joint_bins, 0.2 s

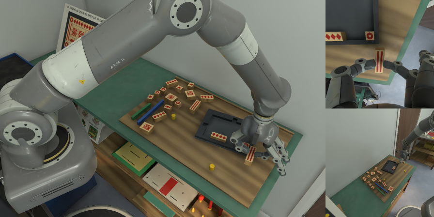R joints 15 52 1 88 -16 44 36, 659 -168 79, 2 -4 -100, 52 -85 5, 16, tips 0 -22 158, 30 110 169, 0 18 160, -30 108 169. Torso joints 839. Camera 123 -485 805, 36 64 -68, 87 -49 0

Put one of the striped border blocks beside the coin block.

113 140 127 104 125 143 132 3 128 128 128 128 128 128 128 128 128 128 128 128 128
